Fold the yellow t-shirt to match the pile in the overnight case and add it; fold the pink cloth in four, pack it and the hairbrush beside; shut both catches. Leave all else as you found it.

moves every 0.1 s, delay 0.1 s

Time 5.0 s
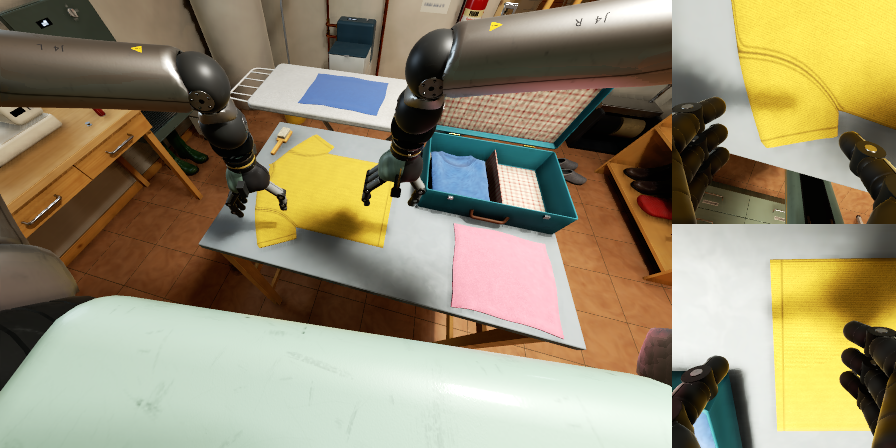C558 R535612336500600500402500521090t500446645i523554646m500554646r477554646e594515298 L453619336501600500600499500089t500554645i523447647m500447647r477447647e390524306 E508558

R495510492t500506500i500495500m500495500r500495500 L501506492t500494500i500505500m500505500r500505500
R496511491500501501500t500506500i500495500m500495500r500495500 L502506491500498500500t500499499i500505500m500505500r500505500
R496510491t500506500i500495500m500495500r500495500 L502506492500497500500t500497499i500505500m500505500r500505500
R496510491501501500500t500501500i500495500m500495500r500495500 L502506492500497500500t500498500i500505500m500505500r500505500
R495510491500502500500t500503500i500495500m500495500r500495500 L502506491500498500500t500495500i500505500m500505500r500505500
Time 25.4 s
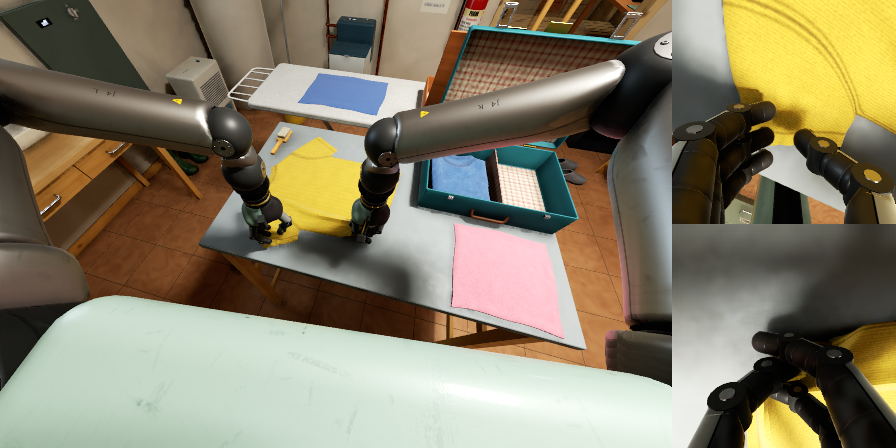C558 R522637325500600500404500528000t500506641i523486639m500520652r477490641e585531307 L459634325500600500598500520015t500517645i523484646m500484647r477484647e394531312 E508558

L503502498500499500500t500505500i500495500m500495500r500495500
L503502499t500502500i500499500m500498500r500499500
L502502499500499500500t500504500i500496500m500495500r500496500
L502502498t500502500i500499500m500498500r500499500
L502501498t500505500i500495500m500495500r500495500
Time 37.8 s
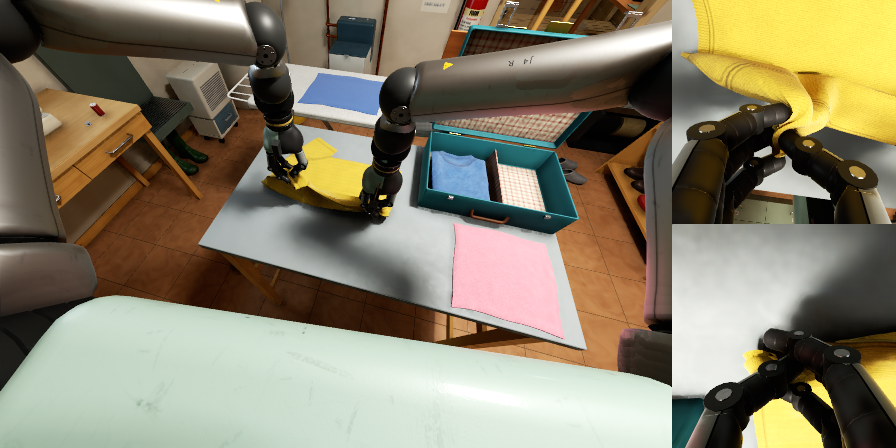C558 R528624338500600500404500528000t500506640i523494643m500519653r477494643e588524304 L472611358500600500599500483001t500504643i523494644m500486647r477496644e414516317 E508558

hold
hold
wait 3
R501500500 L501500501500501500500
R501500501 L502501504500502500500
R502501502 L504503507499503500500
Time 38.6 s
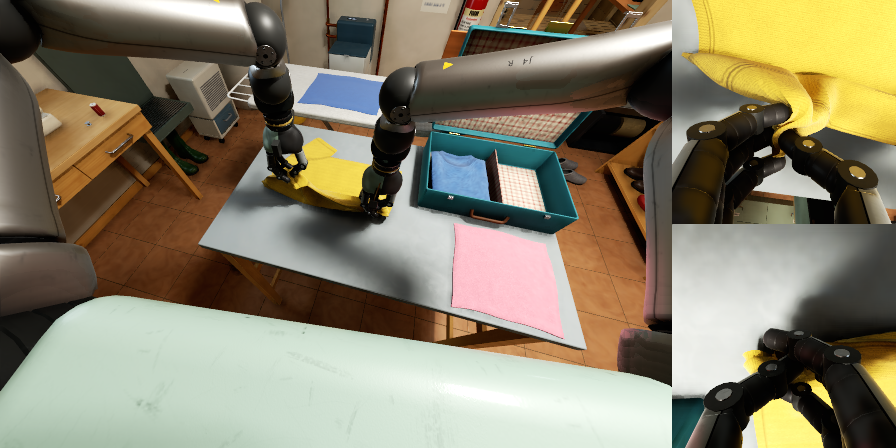C558 R528624338500600500404500528000t500506640i523494643m500519653r477494643e588524304 L472611358500600500598500482001t500504643i523494644m500486647r477496644e414516317 E508558

R503502503 L504505510500504500500
R503503504500499500500 L505507512500504500500
R503504504 L505508512500504500500
R502505504 L505509512500505500500i500502500
R502505504e495501502 L505511511500505500500
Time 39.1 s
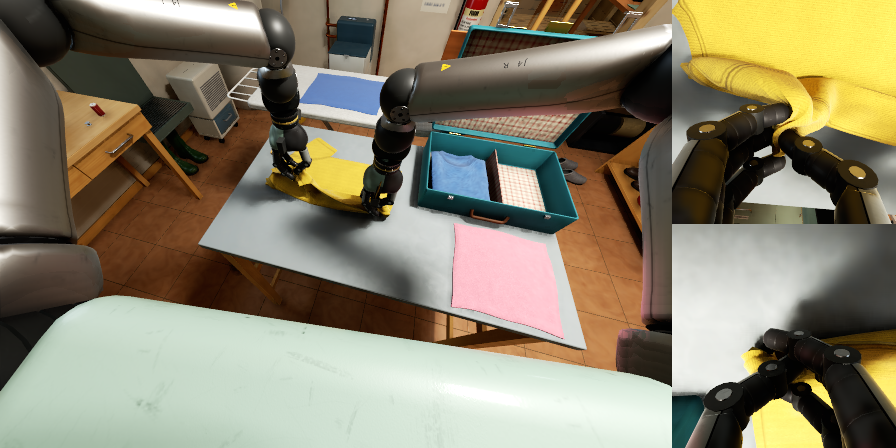C558 R529626340500600500404500527000t500506640i523494643m500519653r477494643e587525304 L474614364500600499597500476001t500504643i523494644m500486647r477496644e419518320 E508558

R502505503 L504512510501504500500
R503505503 L504512509501504500500
R502506503 L503513509500504500500
R502506503 L504514509500504500500
R502506502 L504514508501504500500
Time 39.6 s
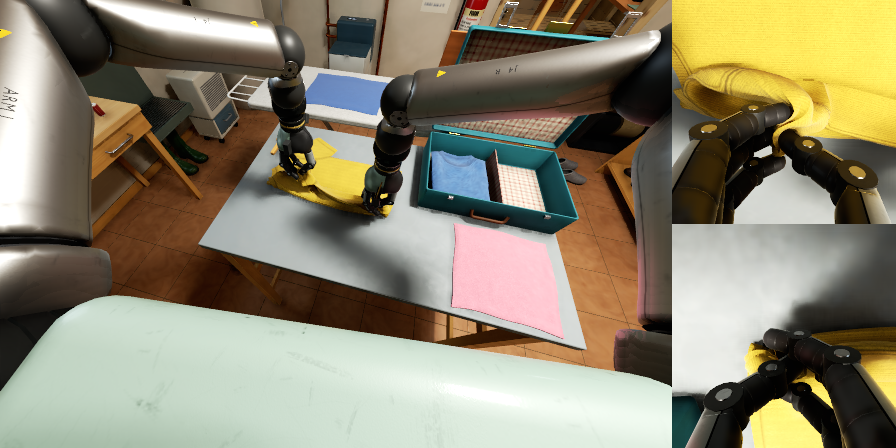C558 R530629343500600500404500527000t500506640i523494643m500519653r477494643e586526305 L476621370500600499595500468001t500504643i523495645m500486647r477496644e425522323 E508558

R502506502 L503514507501504500500
R502506502 L503514508500504500500
R502505502 L503514508500504500500
R502504502 L503513507501504500500
R502503502 L502511505501504500500
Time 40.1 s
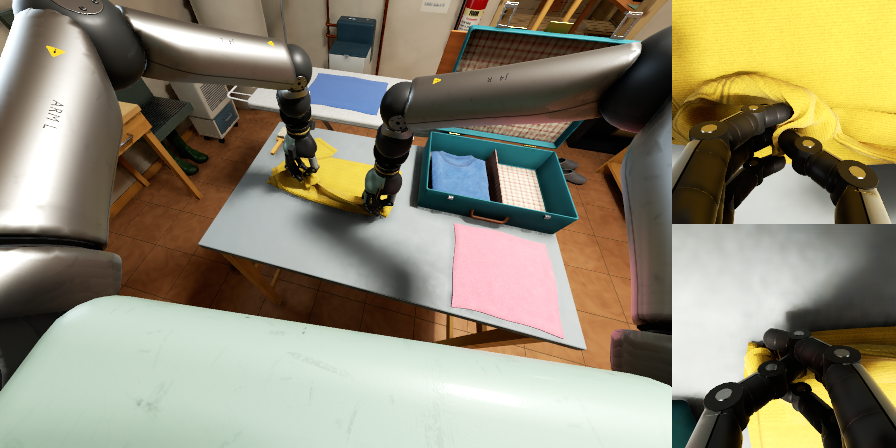C558 R531633345500600500404500527000t500506640i523494643m500519653r477494643e586528306 L478630375500600499592500460001t500504643i523495645m500486647r477496644e431527326 E508558

R501501501 L502508504
R500500500 L502505502500502499500
hold
hold
L500499499
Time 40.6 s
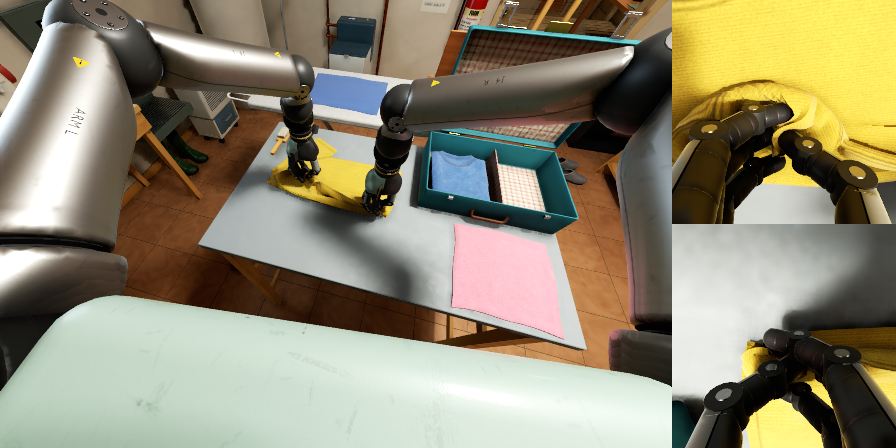C558 R532634346500600500404500527000t500506640i523494643m500519653r477494643e586529306 L478634378500600500590499456001t500504643i523495645m500486647r477496644e433530326 E508558

hold
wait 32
R500498498 L499496497500499501500
R500497497 L498492495500498501500
R500494495 L498488491500496500500
R499493494 L497486488500495500500e493490496
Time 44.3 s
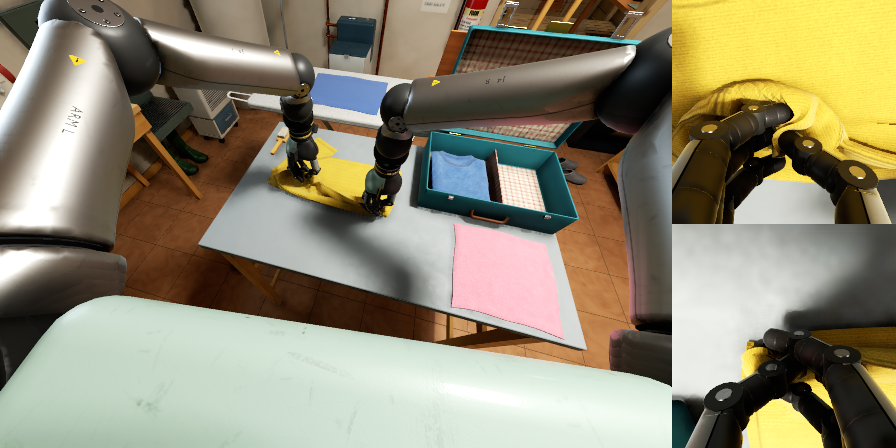C558 R531633345500600500404500527000t500506640i523494643m500519653r477494643e586529306 L478633377500600500591500457001t500504643i523495645m500486647r477496644e432529326 E508558

R498492492500501500500 L495484485500494500500
R498492491 L494483483500493500500
R498492491 L495483482500493500500
R498492490 L495484481500494501500
R498493490 L494485479500494500500
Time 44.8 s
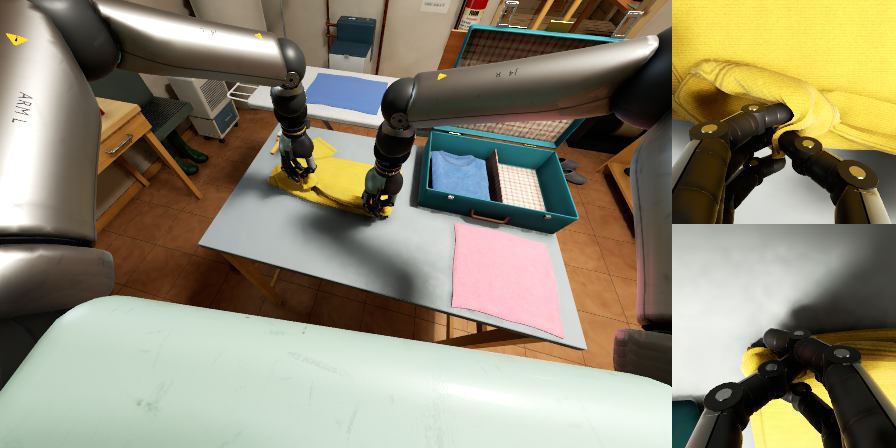C558 R531629342500600500404500527000t500506640i523494643m500519653r477494643e587526305 L476624369500600500595500468001t500504643i523495645m500486647r477496644e425523323 E508558

R498494489 L494487478500494500500
R497495489 L494490478500494500500
R497496488 L494491478500494500500
R497497488 L493493476499493500500
R497498488 L493495475499493500500
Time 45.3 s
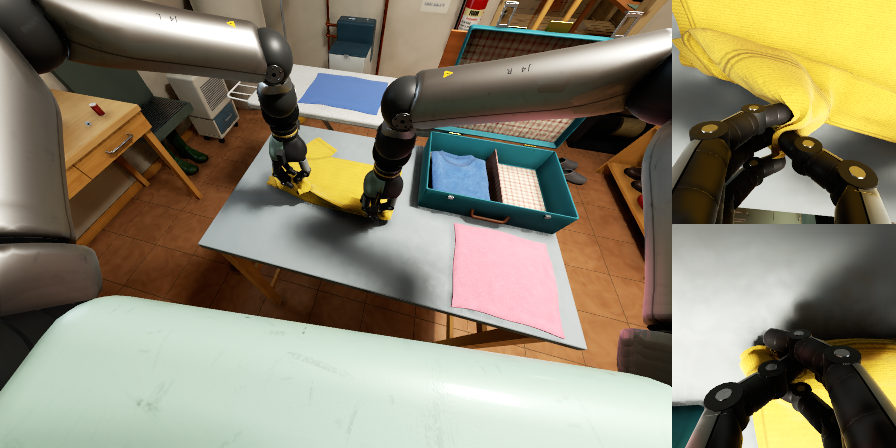C558 R529626336500600500404500528000t500506640i523494643m500519653r477494643e589525304 L472618358500600501598500479001t500504643i523496645m500486647r477496644e415519319 E508558

R497498488e498497500 L493497476500494500500
R497499487 L493498476500494500500
R497500487 L494500475499494500500
R497501488 L494502476499494501500
R497502489 L494504477500494501500
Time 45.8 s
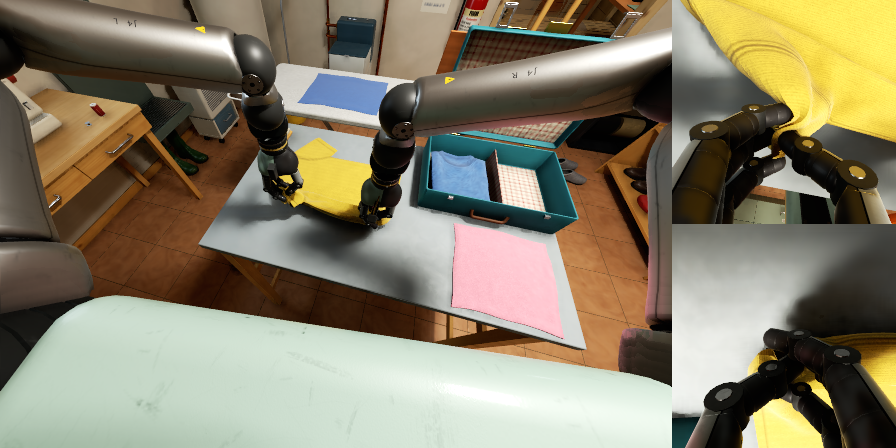C558 R527626330500600500404500527000t500506640i523494643m500519653r477494643e589524304 L468617346500600500600500491001t500504643i523496645m500486647r477496644e406519315 E508558

R498503489 L494506476500494500500
R497504488 L493508477500494500500
R497505488 L494510478500494500500e492504497
R497506489 L494512479500494500500
R498506490 L495512479500494500500
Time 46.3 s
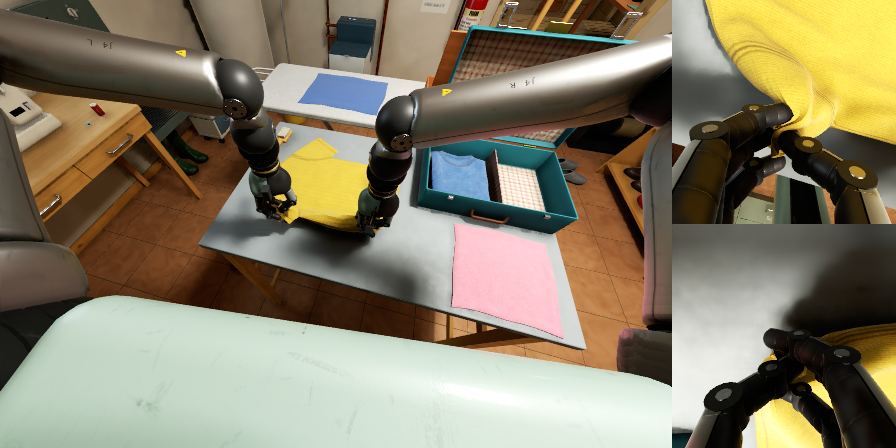C558 R525629325500600500404500527000t500506640i523494643m500519653r477494643e589526304 L465622334500600500600500503001t500504643i523496645m500486647r477496644e400521313 E508558

R498507490 L495514480500494500500
R498507490 L495515481500494500500
R498508491 L495516482500494500500
R499508492 L496517483500494500500
R499508493 L497516486500494500500
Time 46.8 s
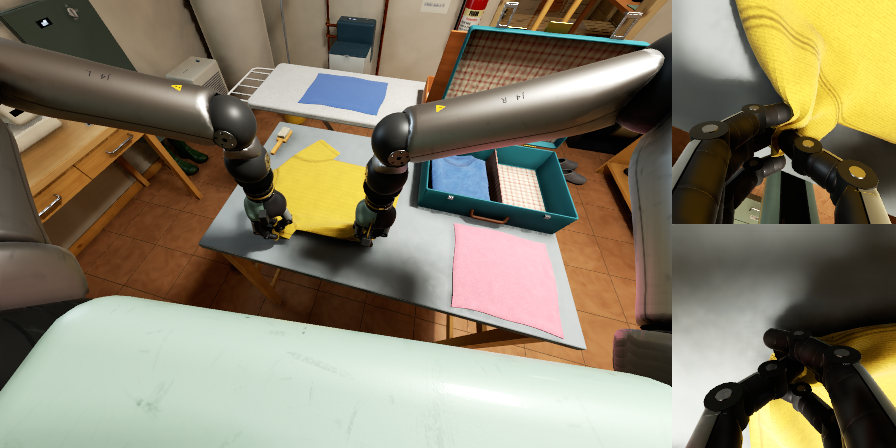C558 R524633320500600500404500527000t500506640i523494643m500519653r477494643e588528305 L462630324500600500599500515001t500504643i523496645m500486647r477496644e397527312 E508558

R499507493 L497514488500495500500
R499505495 L498511491500497500500
R500503496 L499507494500498500500
L500503496
R501500499 L500500498500499500500
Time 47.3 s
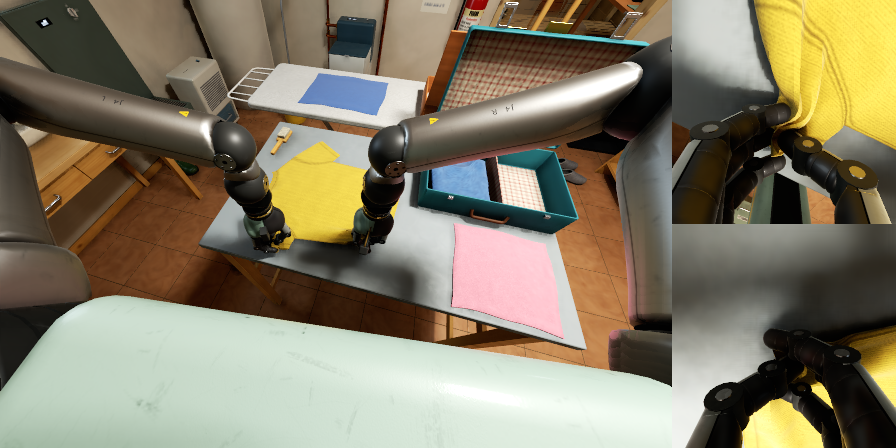C558 R523636317500600500404500527000t500506640i523494643m500519653r477494643e588531306 L460637319500600500597500522001t500504643i523496645m500486647r477496644e396531313 E508558

hold
hold
hold
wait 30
R501501498t500502499i500501501m500476491r500501501 L501501499t500493497m500511497
R502502497t500498501i500503502m500478492r500503502 L500502499t500498499i500498501m500508498r500498501
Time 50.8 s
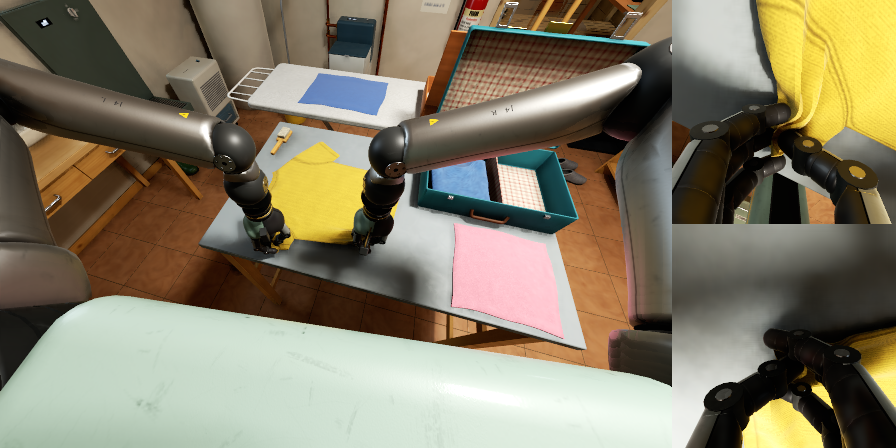C558 R523637317500600500404500527000t500506640i523494643m500519653r477494643e588531306 L460637318500600500597500523001t500504643i523496645m500486647r477496644e395532313 E508558

R502502497t500489504i500509503m500485494r500509503 Lt500507501i500493501m500503498r500493502
R502502498t500491504i500507502m500483494r500507502 L500501498t500507502i500494502m500504499r500494502
R502502498t500487505i500509502m500486494r500509502 L500501498t500511502i500492501m500500499r500493502
R502501497i500503501m500484493r500504501 Li500497501m500501500r500497501
R502501497t500489502i500505500m500488492r500505500e498499500 Lt500510501i500495501m500497500r500495501
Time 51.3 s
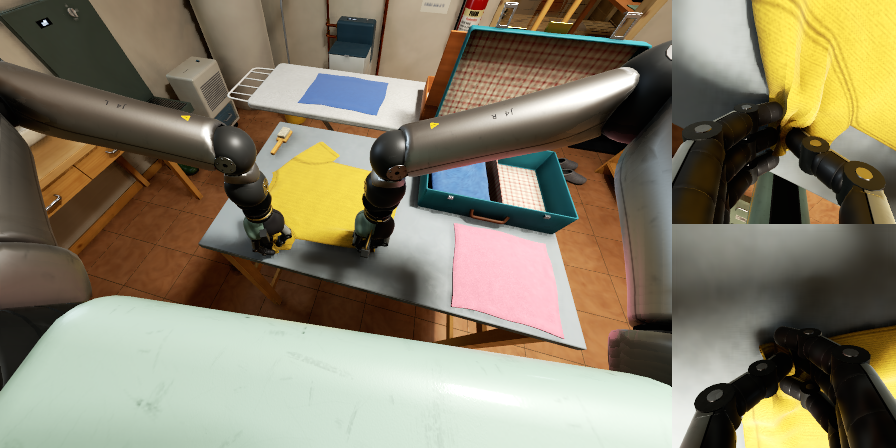C558 R524638317500600500404500528000t500496644i523503646m500513650r477503646e588532306 L460638318500600500597500523006t500512645i523489646m500488647r477489646e395532313 E508558

R502501497501499500500t500493501i500502500m500488492r500502500 L501500498t500502500i500499500m500499500r500498500
R503500497t500492500i500505500m500493494r500505500 Lt500503500i500496500m500496500r500495500
R503499497500500500500t500496500i500503500m500495496r500503500 Lt500499500i500498500m500498500r500498500
R503500497t500495499i500506500m500501498r500506500 L500499498t500503500i500495500m500495500r500495500
Rt500497499i500504500m500503500r500503500 Lt500501500i500498500m500498500r500499500
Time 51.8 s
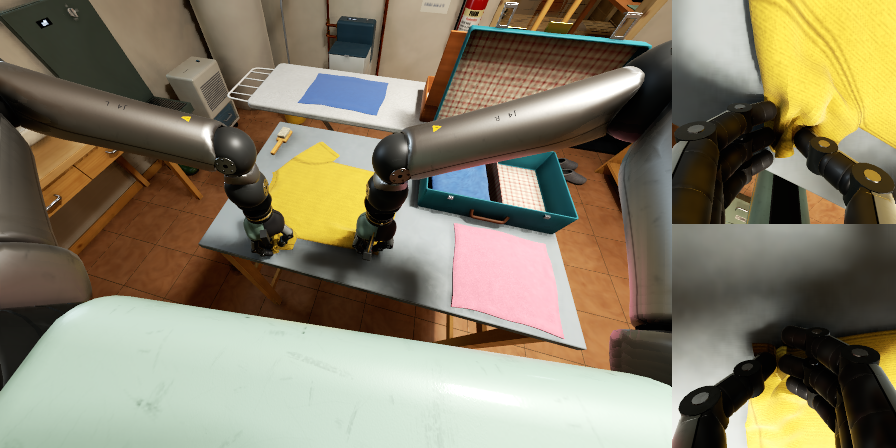C558 R525638315500600500404500527001t500484646i523508646m500503643r477508646e589531306 L460639318500600500597500523014t500517645i523485647m500485647r477485647e395533313 E508558

R502500497t500495499i500506500m500509502r500506500 Lt500504500i500496500m500496500r500496500
R503500497t500499499i500504500m500509503r500504500 Lt500501500i500499500m500499500r500499500
R503500497t500498499i500506500m500511503r500506500 L501500498t500504500i500496500m500496500r500496500
R503500497t500501500 Lt500501500i500499500m500499500r500499500
R503500496t500497500i500506500m500508501r500506500 L501499498t500504500i500496500m500496500r500496500
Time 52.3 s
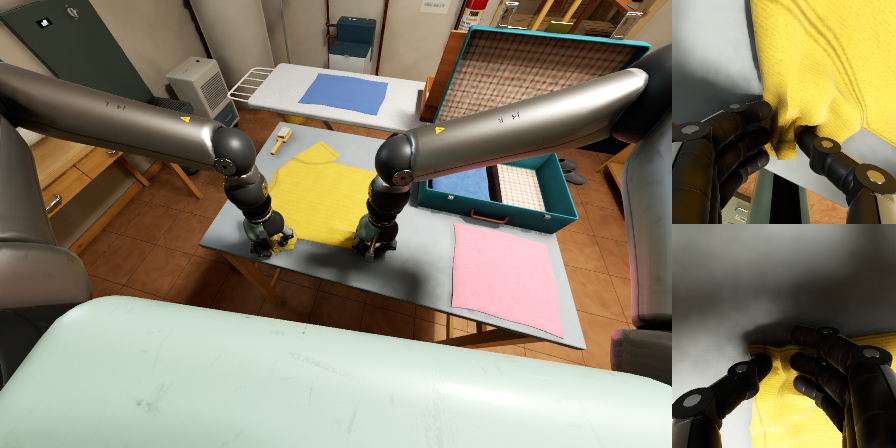C558 R526639315500600500404500527015t500481644i523515646m500514645r477515646e590532305 L459639318500600500597500523022t500520645i523481647m500481647r477481647e395533313 E508558

R503500496t500498500i500503500m500504501r500503500 L500499498501501500500t500502500i500499500m500499500r500499500
R503499497t500494500i500505500m500506501r500506500 Lt500505500i500496500m500496500r500496500
R504499497t500497500i500502500m500502500r500502500 L501500498500500500500t500501500i500499500m500499500r500499500
R504500497t500494500i500505500m500505500r500505500 L501499498t500504500i500496500m500496500r500496500
R504500496t500498500i500502500m500502500r500502500 L501499498t500501500i500499500m500499500r500499500e503497501
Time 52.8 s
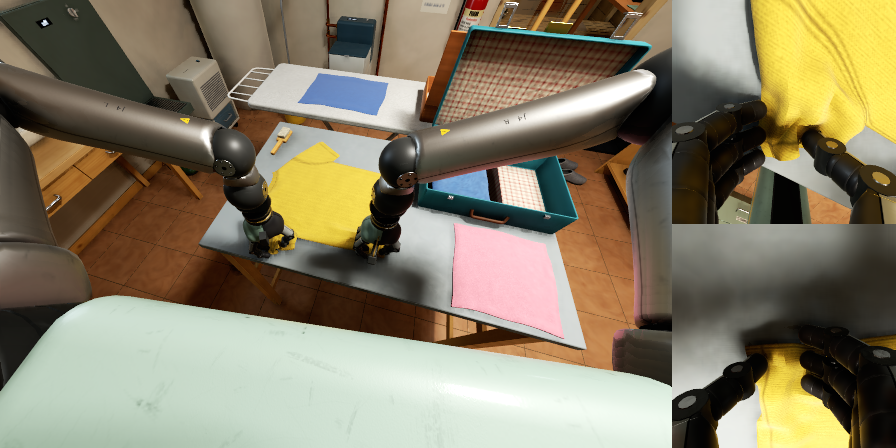C558 R528639313500600500404500527025t500477645i523521646m500521646r477521646e591532305 L460639317500600500597500523028t500524645i523478647m500478647r477478647e395533313 E508558

R503500496t500495500i500505500m500505500r500505500 Lt500505500i500496500m500496500r500496500
R504500496t500497500i500502500m500503500r500503500 L501499498t500501500i500499500m500499500r500499500
R504500496t500494500i500505500m500506500r500505500 L500499497t500504500i500496500m500496500r500496500
R504499497t500491500i500507500m500509500r500508500 Lt500507500i500494500m500494500r500494500
Rt500487500i500509500m500512500r500511500 Lt500510500i500491500m500490500r500491500
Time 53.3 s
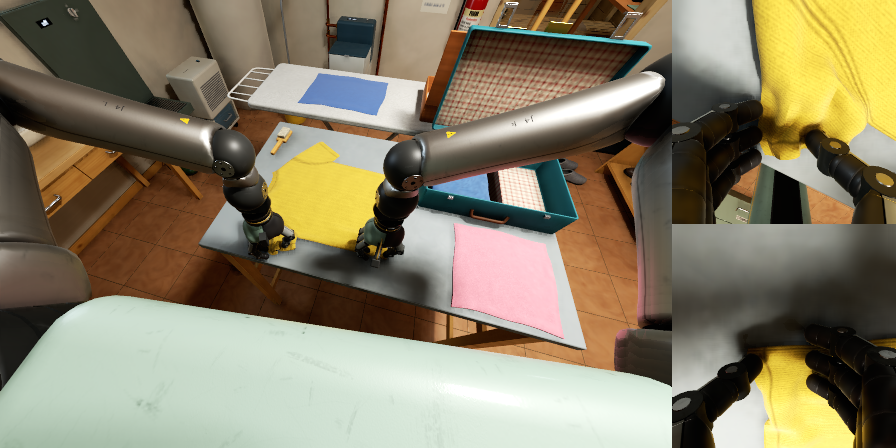C558 R529639312500600500404500527036t500472644i523526647m500526646r477526646e593532304 L459639316500600500597500523035t500527645i523474647m500474647r477474647e395532313 E508558

Rt500491500 L501500499t500511500i500489500m500489500r500489500
R500500499t500496500m500504500r500504500
Rm500500501
Rt500501500 Lt500504500
hold
Rm500499500r500499501 Lt500503500
